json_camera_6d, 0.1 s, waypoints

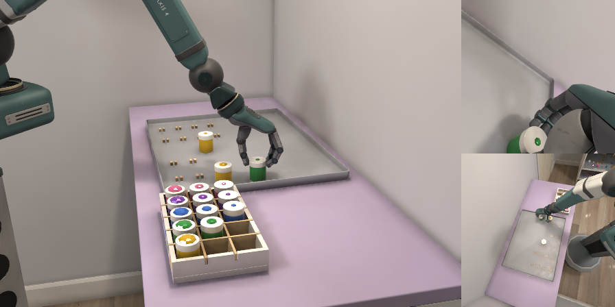R 65 15 1191, 2 93 37, 100 -1 -2, 35, tips 15 20 125, 21 69 125, 4 71 125. Base. Camera 504, -2 -93 -37
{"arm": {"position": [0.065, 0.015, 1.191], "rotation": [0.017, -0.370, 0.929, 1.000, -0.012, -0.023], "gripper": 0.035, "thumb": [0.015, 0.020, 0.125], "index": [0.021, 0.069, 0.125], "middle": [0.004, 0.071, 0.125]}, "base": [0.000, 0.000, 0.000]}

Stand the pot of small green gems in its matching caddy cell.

{"arm": {"position": [0.065, 0.010, 1.189], "rotation": [0.016, -0.369, 0.929, 1.000, -0.008, -0.021], "gripper": 0.019, "thumb": [0.016, 0.030, 0.123], "index": [0.021, 0.064, 0.124], "middle": [0.004, 0.067, 0.124]}, "base": [0.000, 0.000, 0.000]}
